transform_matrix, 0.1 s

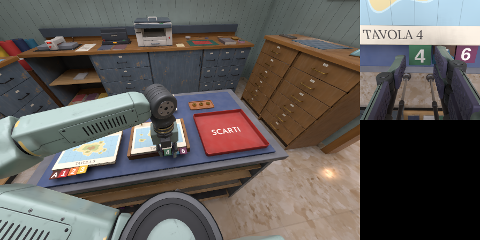R 490 -4 922, 0 0 -100, 1 -100 0, 39. Base. Camera 236 -13 1350, 70 -11 -71, -16 -99 0
matrix: 1.000 0.011 -0.003 0.490 0.011 -1.000 -0.003 -0.004 -0.003 0.003 -1.000 0.922; gripper: 0.039
base: 0.000 0.000 0.000

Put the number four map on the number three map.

matrix: 1.000 0.010 -0.002 0.490 0.010 -1.000 -0.004 -0.004 -0.002 0.004 -1.000 0.918
